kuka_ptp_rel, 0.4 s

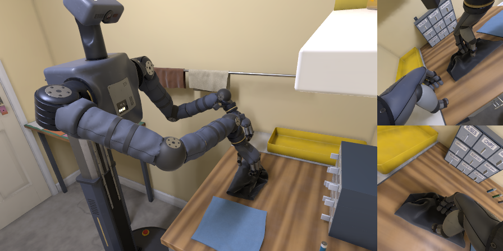R joints 65 -3 -86 67 42 -75 88, 553 129 190, -20 18 -96, 96 -17 -24, 35, tips 15 22 125, 21 72 125, 4 72 125, -12 73 122, -28 74 109. L joints 8 30 3 108 44 -80 -7, 506 299 218, -3 -10 -99, -95 31 0, 36, tips 15 -21 124, 21 -72 126, 4 -72 125, -13 -73 122, -28 -75 109. Torso joints 830. Base. Camera 608 -654 768, -32 84 -44, 95 31 -8

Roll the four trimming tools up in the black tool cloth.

R: PTP_REL {A1 -1.01, A2 -0.31, A3 -0.67, A4 -1.24, A5 -0.72, A6 1.39, A7 0.06}
R: GRIP(35.0)
L: GRIP(35.7)
